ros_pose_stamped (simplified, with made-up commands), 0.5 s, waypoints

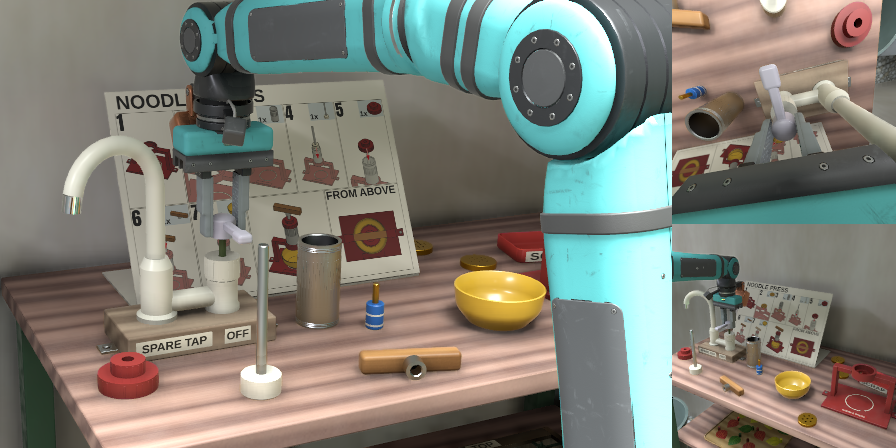R 731 -96 141, 0 0 -100, 29 96 0, 30. Camera -227 665 515, 68 -68 -29, -70 -72 4
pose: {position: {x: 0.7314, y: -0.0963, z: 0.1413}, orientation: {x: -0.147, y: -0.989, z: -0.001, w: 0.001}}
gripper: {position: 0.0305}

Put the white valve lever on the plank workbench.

pose: {position: {x: 0.7002, y: -0.1039, z: 0.1725}, orientation: {x: -0.122, y: -0.992, z: 0.002, w: -0.023}}
gripper: {position: 0.0002}
